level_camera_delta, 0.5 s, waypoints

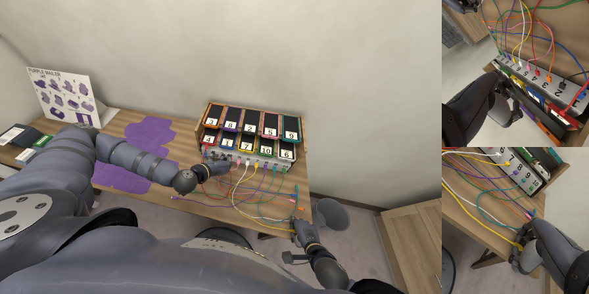R 291 696 65, 1 100 7, 15 -7 99, 1, tips 17 34 105, 18 58 108, 6 44 69, -10 40 61, -21 40 55. L 0 527 329, 11 27 96, -88 -42 22, 7, tips 17 -31 106, 18 -63 108, 6 -44 75, -10 -40 66, -21 -39 59. Base. Head 14 55. Camera 691, 0 82 57, 100 0 0

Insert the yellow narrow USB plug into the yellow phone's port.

R501490500500500500499t500501500i500496499m500501496r500502496l500501497 L501500501500499500499t500499500i500500500m500500500r500500500l500500499 B500500500 E501500
